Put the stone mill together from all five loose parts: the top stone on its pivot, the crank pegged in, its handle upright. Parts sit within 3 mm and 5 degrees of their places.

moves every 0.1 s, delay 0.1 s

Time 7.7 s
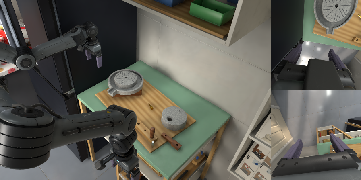C542 R490703360500600500431500572094e448589317 L439708540500600500569500428094e362670496

hold
B501498501
B505492502
B509485504
B514477506
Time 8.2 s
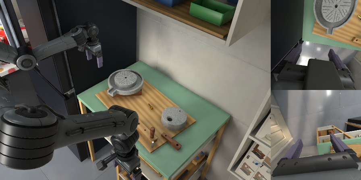C542 R494703360500600500430500572094e452589317 L442708540500600500569500428094e365670496

B519470508
B523463509
B526458511
B529453513
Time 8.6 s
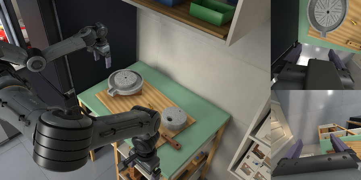C542 R513703359500600500428500570094e473589316 L456708538500600500571500430094e380670492

B531449514
B533446514
B535444515
B536443515
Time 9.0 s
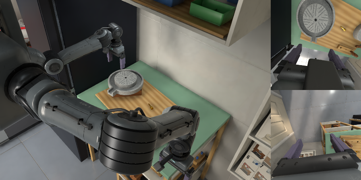C542 R543703360500600500425500567094e504589315 L478708536500600500575500433094e404670486

B536443515
B535443515
B534445515
B533448514
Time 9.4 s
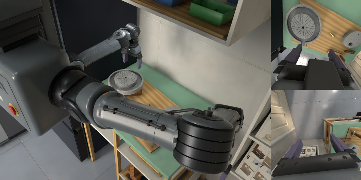C542 R574703363500600500422500563094e538589315 L501708535500600500578500437094e429670482

B530452513
B527457512
B523462510
B519468508
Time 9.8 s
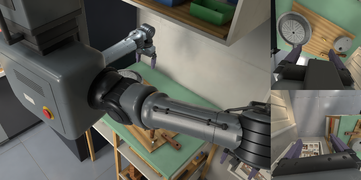C542 R599703366500600500420500560094e564589317 L519708536500600500580500440094e449670480

B515475507
B511482505
B507490503
hold
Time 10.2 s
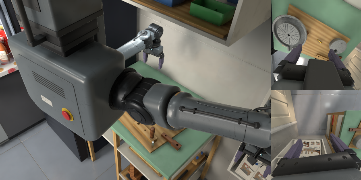C542 R609703367500600500419500559094e574589318 L526708536500600500581500441094e457670479

hold
hold
hold
hold
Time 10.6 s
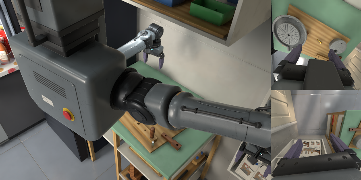C542 R609703367500600500419500559094e575589318 L526708536500600500581500441094e458670479

R500504500e500504500 L500504500e500503500
R500511500e500511500 L500511500e500511500
R499517500e500517500 L499517500e500518500
R499519500e500519500 L499519500e500520500
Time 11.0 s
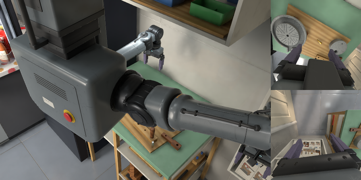C542 R609706367500600500419500559094e575591318 L526712536500600500581500441094e458672479

R500515500e500515500 L500515500e500516500
R501507500 L501507500e500508500
hold
hold
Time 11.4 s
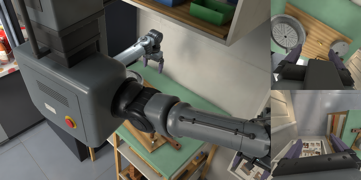C542 R609711368500600500419500559094e575598318 L526717536500600500581500441094e458679479

hold
hold
L504503491503499499460
L509507481508499498460
L514512469512499496460
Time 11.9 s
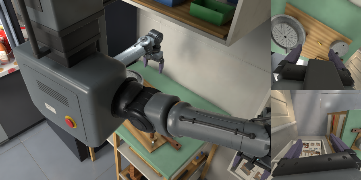C542 R609711368500600500419500559094e575598318 L528718534501600504581501442094e456682476

L518514462514498494500
L519515456514499493460
L517516454514501493460
L514516452513503492469
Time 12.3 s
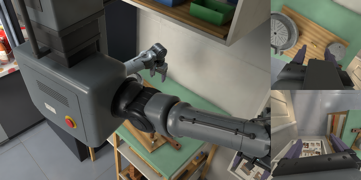C542 R609711367500600500419500559094e575598318 L534723519508597522583506444057e449690471

L511515450511504492500
L508514449510506492500
L505514449509509492500
L501514448507512492500
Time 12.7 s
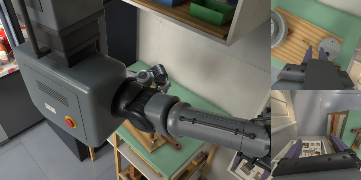C542 R609711367500600500419500559094e575598318 L540729496521590539580507440026e439695471

L497514448505513492500
L493513447504515493500
L490512448504518493500
L486511449503520492500
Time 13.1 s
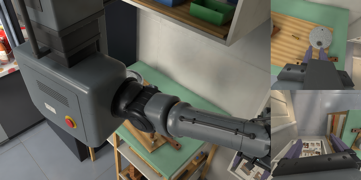C542 R609711367500600500419500559094e575598318 L538736470542581540565504424026e428696477

L482511449502521492500
L480511450501522493500
L479513454501522493500
L483520466501517494500
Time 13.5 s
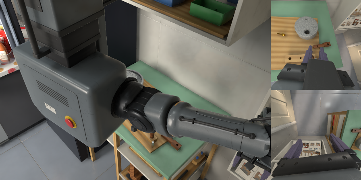C542 R609711367500600500419500559094e575598318 L529741447562574525537501407026e421693484

L489527480500510496500
L496529490500505499500
L498527497500502500500
L500523500
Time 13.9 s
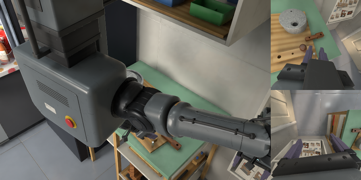C542 R609711367500600500419500559094e575598318 L525753439568571517524500403026e419694482

L500519501
L500511500
hold
hold
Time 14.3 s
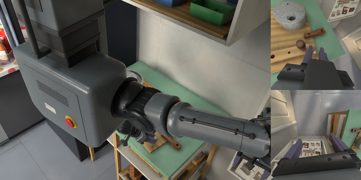C542 R609711367500600500419500559094e575598318 L525760439569571517524500403026e419695481

hold
hold
L500509501
L500518501e503502496
L500519500e504502495
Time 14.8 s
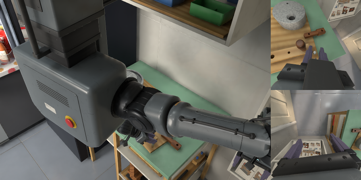C542 R609711368500600500419500559094e575598318 L525761440569571517524500403026e419696480

L501515500500500500474e502502495
L500509500
hold
hold
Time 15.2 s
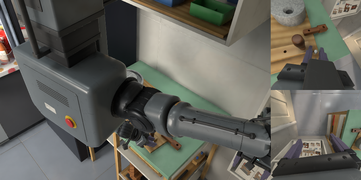C542 R609711367500600500419500559094e575598318 L525768440569571517524500403020e420697478

hold
hold
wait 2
L500488500
L500474500
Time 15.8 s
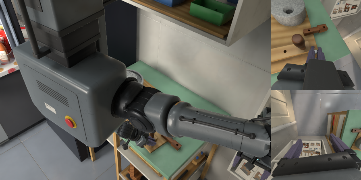C542 R609711367500600500419500559094e575598318 L525767440568571517524500403012e419696479

L500464501e498493513
L500458501e499492514
L496456503499498501500e496492513
L489458508497495503500e491493511
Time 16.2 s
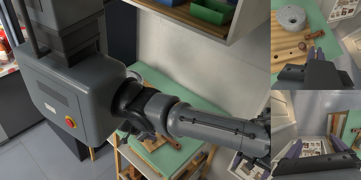C542 R609711368500600500419500559094e575598318 L525750440568571517524500403012e418693485

L474467521494487506500e476497507
L461477534492480509500e461502499
L457485542492478510500e456504493
L460487547494477509500e459504489
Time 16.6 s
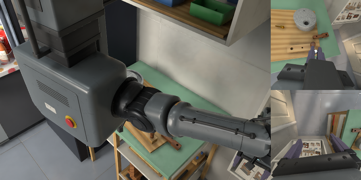C542 R609711368500600500419500559094e575598318 L514738448558578522541495409012e408693486

L465489551497478507500
L469491554498478506500
L474493558500479504500
L477495558502480503500
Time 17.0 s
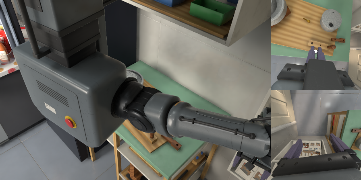C542 R609711368500600500419500559094e575598318 L497732474538586534572496431012e389694479

L481495561503481502500
L484496562504483502500
L487499560505484501500
L490499562506485500500
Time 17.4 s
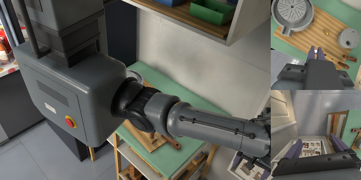C542 R609711367500600500419500559094e575598318 L489730496526586545586500450012e387693479

L492499562506486499500
L493501561506487498500
L495501563507488497500
L497502564508489497500
